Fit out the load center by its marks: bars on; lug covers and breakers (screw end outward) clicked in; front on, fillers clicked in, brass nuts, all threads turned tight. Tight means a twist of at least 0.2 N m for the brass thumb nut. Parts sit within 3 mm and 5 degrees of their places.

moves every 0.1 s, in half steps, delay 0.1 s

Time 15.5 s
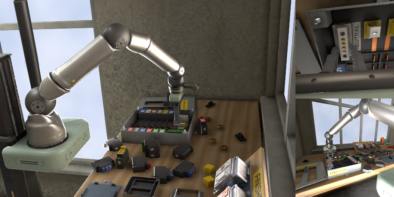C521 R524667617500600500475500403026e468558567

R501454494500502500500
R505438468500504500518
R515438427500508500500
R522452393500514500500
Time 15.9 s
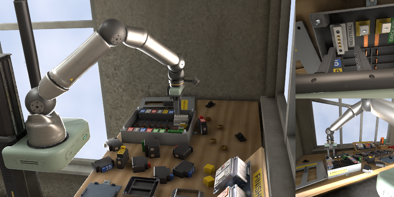C521 R525656612500600500472500404044e465553564

R523472380500516500500
R524488376500516500500
R525496372500514500500
R525502372500514500500
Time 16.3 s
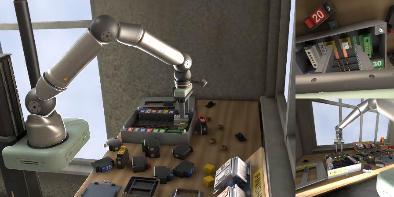C521 R531651585500600500461500408044e461547551

R526508374500516500500
R526512374500516500500
R526516374498516500500e504518454
R526518374498516500500e507522458
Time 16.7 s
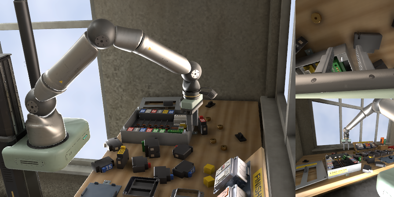C521 R536653557500600501450501413044e460549538

R526522376500514500500
R524528378500514500500
R523536382500514500500
R519540400500512498500
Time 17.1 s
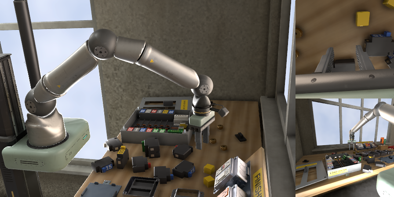C521 R542658529500600500441500419044e462556527

R513540428500510498500
R508530461
R505514485498502500500
R502502498
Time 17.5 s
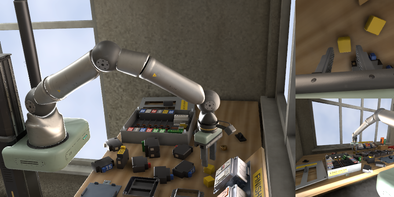C521 R545666516500600501436500423044e465564520

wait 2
R500500500
R500502500
R502518500500496500500
R502534502502494500500
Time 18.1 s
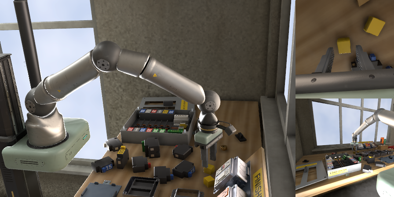C521 R545666516500600500436500423044e465564520

R500536502502496500500
R500526500500498500500
R500514500
hold
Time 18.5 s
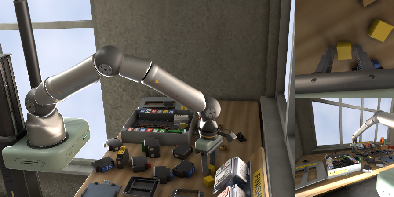C521 R545673516500600501439501421044e467568519

hold
R500500500500500500460
R500500500500500500460
R500500500500500500465
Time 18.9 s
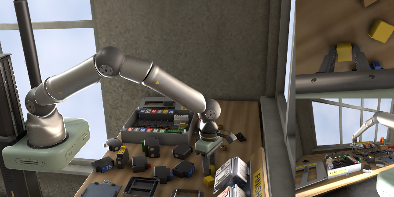C521 R545673516500600500439500421027e467568519

hold
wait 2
R505480513500498500500
R511460532500494500500
R518454564500490500500
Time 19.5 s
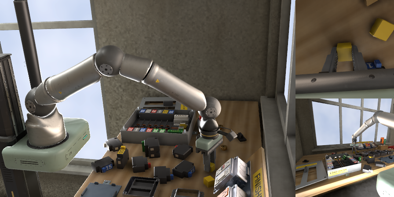C521 R546670518500600501440501420027e467568520

R520458590500486500500
R511458608500484500500
R500462613500482500500
R489466611500482500500
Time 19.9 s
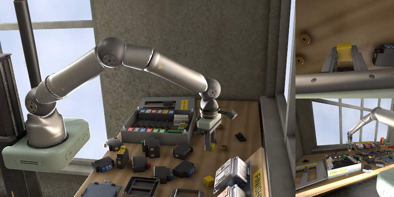C521 R549661538500600500449500414027e468563528

R480470613500482502500
R469474611500482500500
R460480609500484500500
R452488607500484500500
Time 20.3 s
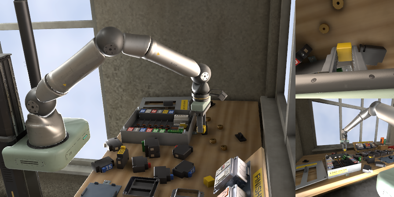C521 R543655563500600500461500408027e466556539

R445498602500484502500
R440510593500484502500
R442524580500488500500
R460534552502492500500
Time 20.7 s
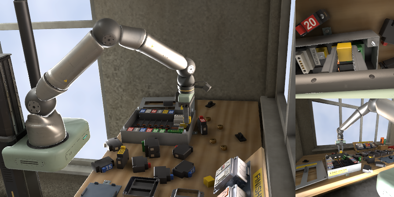C521 R531655585500600500473500404027e463550548

R479536525
R492524508
R497508503
hold
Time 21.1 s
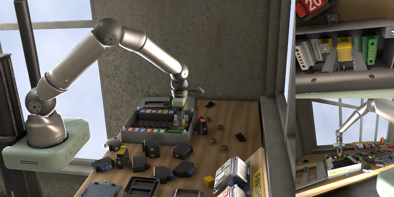C521 R526661591500600501475501403027e463550551

hold
hold
R502516500498500500500
R502532500
R502534500
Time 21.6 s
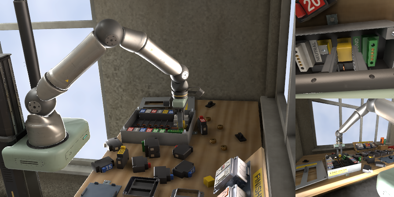C521 R526664590499600500475500403027e464551551

R500530500
R500530500
R500532500
R500534500
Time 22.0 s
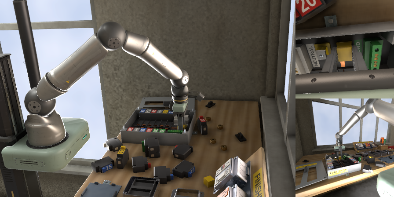C521 R526668590500600500475500403027e466554552

R500532500
R500520500
R500508500
R500500500
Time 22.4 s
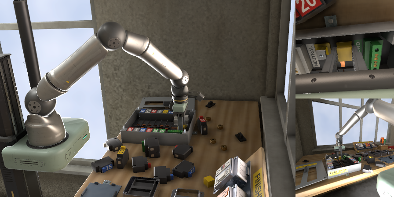C521 R526668590500600500475500403027e466554552

R500496500
R500494500
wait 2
R500494500498500500510
R500494500498500500508
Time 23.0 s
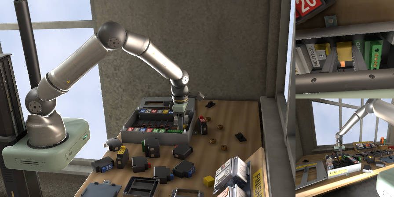C521 R526668590500600500475500403027e466554552

hold
hold
R500488498
R501460496
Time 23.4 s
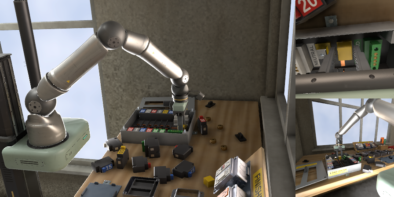C521 R527667590500600499475499403035e466553552

R505442474500506500507
R509438439498516498500
R514450405495526497500
R519468389495530497500
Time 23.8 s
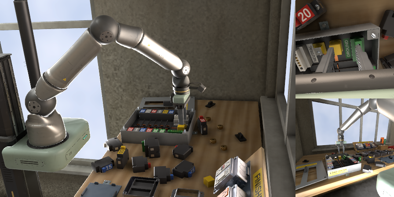C521 R528654581501600498467498406042e461548549

R519486383495532497500
R521496379495532497500
R521500381495532495500e494502475
R521506379495532495500
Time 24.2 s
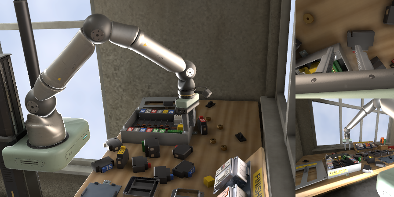C521 R533651555502600494445497417042e457545540

R519510381495532495500
R519514381495532495500
R519518383494532493500
R521522383494532493500
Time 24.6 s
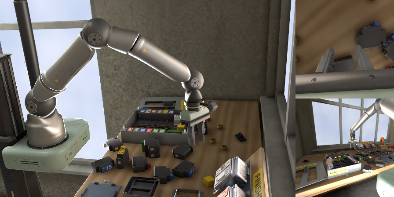C521 R537654528504599490426496433042e457548534

R520528385494530493500
R519534389496530493500
R515536409497524495500
R509538439497516497500
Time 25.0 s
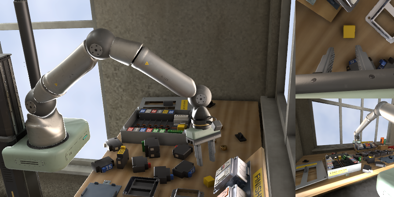C521 R541660503506599486412499453042e460555525

R505530468497508497500
R501514487
hold
R500500502500500500500
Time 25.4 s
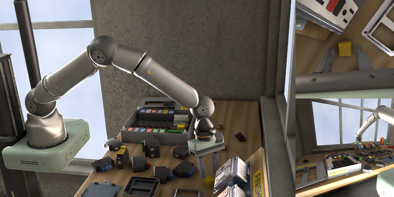C521 R542665497507598484410500457042e463560522

hold
R500508502
R500526502502500500500
R498536502
R498532500
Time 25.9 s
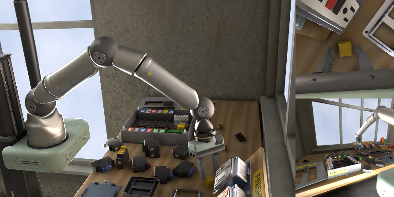C521 R542668497507599484410500457042e464561522

R500518500
R500508500
hold
R500500500500500500460
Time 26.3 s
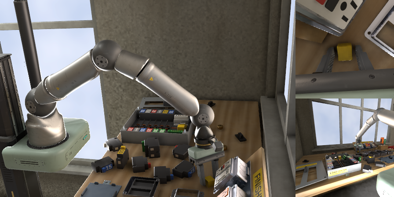C521 R542673497507599485410500457042e465564521

R500500500500500500460
R500500500500500500470
hold
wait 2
R505482515500496500500
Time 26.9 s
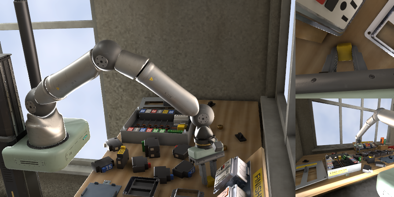C521 R542673497507599485410500457027e465564521

R512464534500492500500
R518460566500484500500
R524466593500478502500
R520468610500474502500
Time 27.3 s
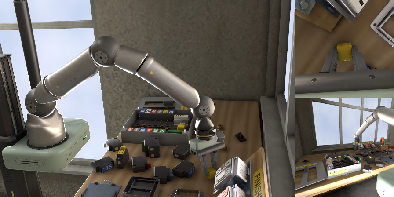C521 R544667505509599485413500451027e464560525

R515468614502472502500
R506472613502472502500
R502476614502472500500
R497476617502472500500
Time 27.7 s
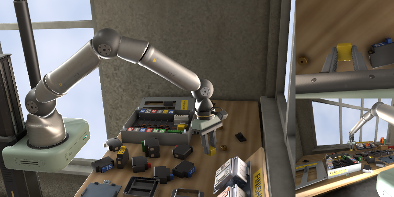C521 R548660530510599488425500434027e464556534

R491476617500472500500
R484480616500472500500
R480484615500472500500
R474488614500472500500
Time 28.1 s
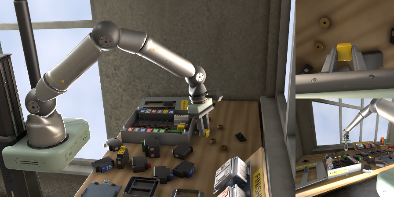C521 R546655556513599491441500419027e463551543

R469490613500474500500
R465494612500474500500
R460502609502474500500
R455514604502476500500
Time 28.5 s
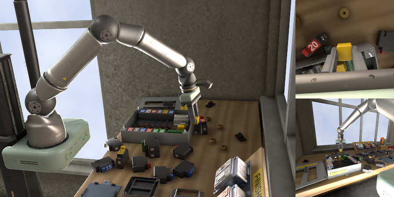C521 R539653581514599493459500409027e461547553

R456524589500480500500
R470534560500486500500
R484536530500492500500
R492522512
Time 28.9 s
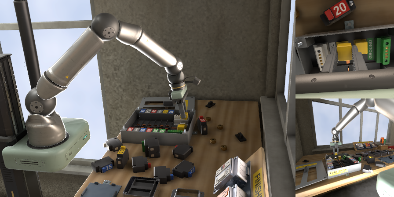C521 R530658600516599496473500404027e461547561

R497508503
hold
hold
R502516498500500498500
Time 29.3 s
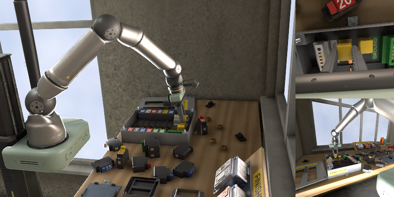C521 R529661602516599496475500403027e461548562

R502532498500498498500
R502534498
R500530500
R502530500
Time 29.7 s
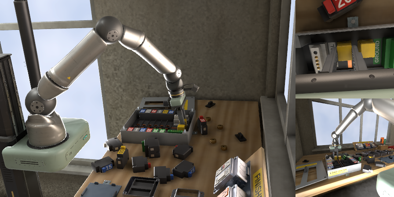C521 R530666601516599496475500403027e463551563

R503532497
R503534497
R503532497
R502520498
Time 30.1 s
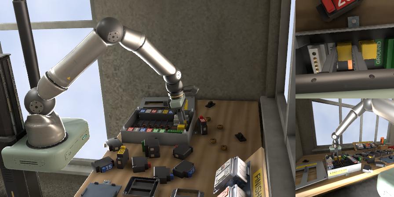C521 R529667601517598496476500403027e464551563

R502508498e498498509
R500500498e495496507
R500496498e498496500
R500494498e500496498
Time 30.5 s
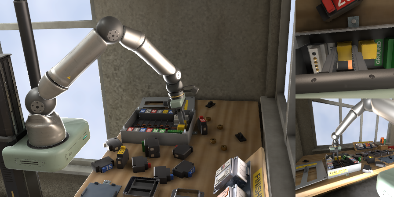C521 R529667601517599496475500403027e463551564

Re500498498
hold
hold
R500494498500500500510
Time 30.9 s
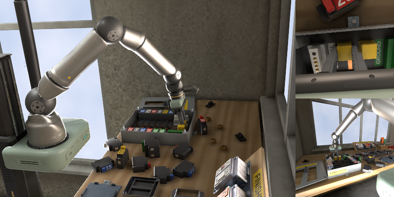C521 R529667601517599496476500403027e463551564

R500494498500500500508
R500492500
R502478502
R506456499500496500529
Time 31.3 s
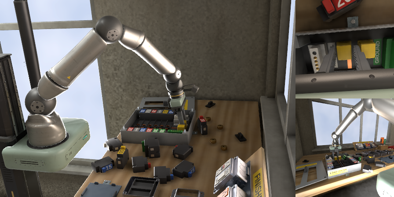C521 R530666601517599496476500403035e463550564

R527442492500484500500
R552442486500472500500
R572460482500462500500
R578480481500456500500
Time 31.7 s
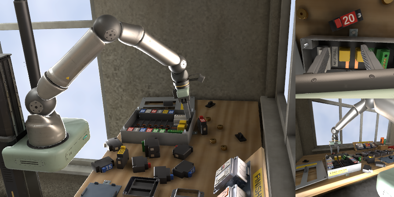C521 R538654599517598499491500400064e462548559

R564502484500464500500
R543514489500476498500
R521510495500488498500
hold
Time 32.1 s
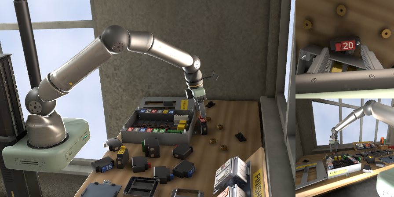C521 R550654596517598502515500401064e469557553

hold
hold
R500522502
R498542502
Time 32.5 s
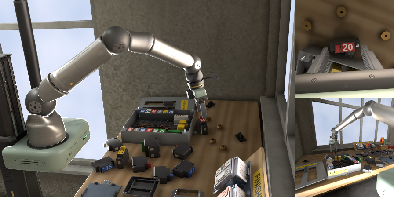C521 R550654596518598503515500401064e469558553

R498544502
R500532500500498500500
R500516500
hold
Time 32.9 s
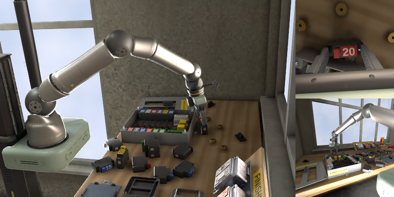C521 R550663597517598503516500401064e472562554

hold
R500500500500500500460
R500500500500500500460
R500500500500500500460
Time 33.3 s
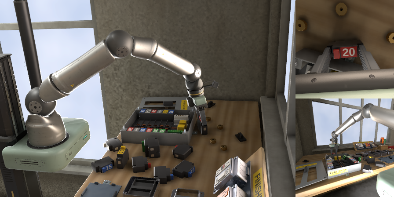C521 R550663597517598503516500401049e472562554

R500500500500500500490
R500500500500500500490
R500500500500500500490
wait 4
R502470502
R501436506500502500500
R496410521500510500500
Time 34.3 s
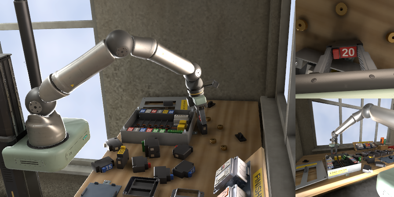C521 R550661597517598503516500401049e471561554

R485404536500518500500
R447428538500522500500
R404460529500526500500
R383486515500524500500
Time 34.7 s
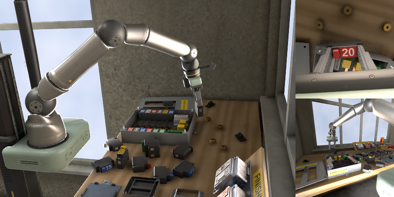C521 R545642603518598501504500400049e464551557

R378500504500520502500
R378508496498516502500
R377510492498514502500
R377512488500512500500
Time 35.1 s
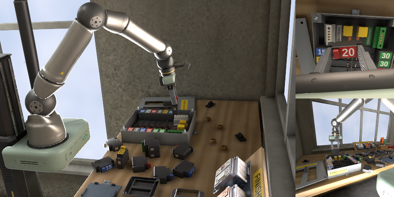C521 R518641605518598498488500401049e447535559

R378514484500512500500
R380516483500510502500
R384516484500508502500
R405516486500508500500
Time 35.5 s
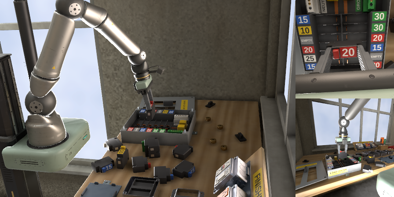C521 R491644602518598496479500402049e430525560

R430516489
R464510494498502502500
R487502499
hold
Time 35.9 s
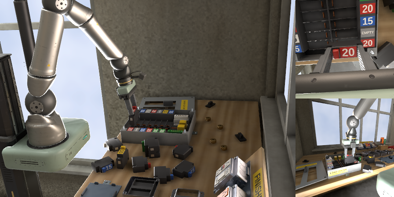C521 R475647599517598495475500403049e420522562

hold
R504498499497500484500
R506498499493500469500
R502496500493500467500
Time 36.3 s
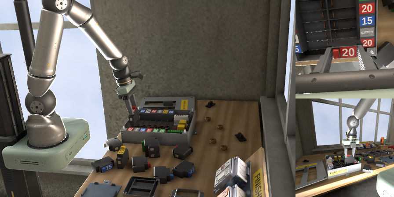C521 R475647599521597494475500403049e419522563

R502498500494500475500
R502498500497500486500
hold
R500500500
